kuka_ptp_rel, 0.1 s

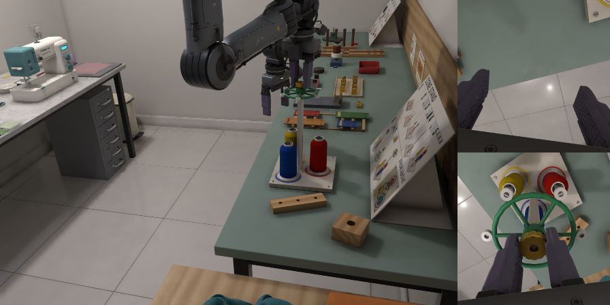R joints -1 11 -66 116 12 -106 165, 200 40 298, 0 0 -100, 94 -34 0, 28. L joints 34 54 -120 114 -15 -52 -87, 90 240 138, 0 0 -100, -44 -90 0, 94. Torso joints 776. Base. Camera 347 -1099 688, -28 84 -47, 96 28 -7

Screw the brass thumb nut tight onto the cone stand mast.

R: GRIP(43.4)
